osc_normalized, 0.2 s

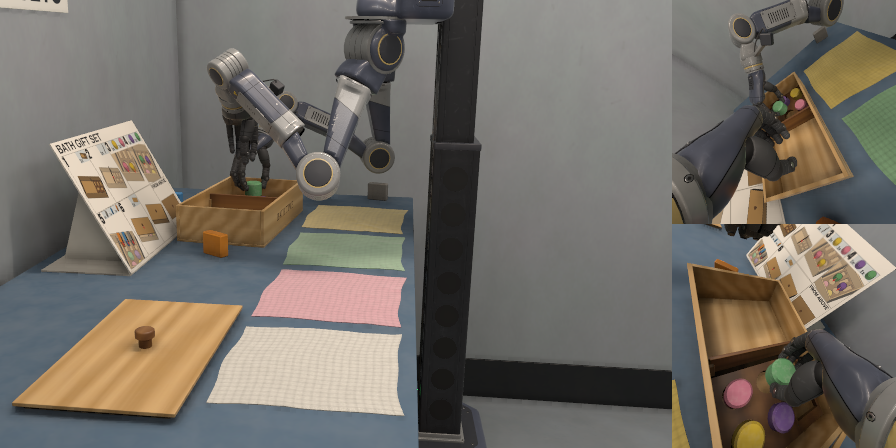R 398 -60 94, -8 10 -99, 78 62 0, 38, tips 16 21 124, 21 74 126, 4 75 125, -12 69 122, -27 70 109. L 372 141 202, 0 0 -100, 1 100 0, 30, tips 15 -24 124, 21 -69 125, 4 -69 125, -12 -70 121, -27 -72 109. Base. Camera 34 1750 475, 8 -96 -26, -100 -8 2

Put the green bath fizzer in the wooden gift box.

[-0.002, 0.005, -0.019, 0.000, 0.000, 0.000, 0.52, 0.000, 0.000, 0.000, 0.000, 0.000, 0.000, 0.000, 0.000, 0.000, 0.000, 0.000, 0.000, 0.000, 0.000, 0.000, 0.000, 0.000, 0.000, 0.000, 0.000, 0.000, 0.38, 0.000, 0.000, 0.000, 0.000, 0.000, 0.000, 0.000, 0.000, 0.000, 0.000, 0.000, 0.000, 0.000, 0.000, 0.000, 0.000, 0.000, 0.000]
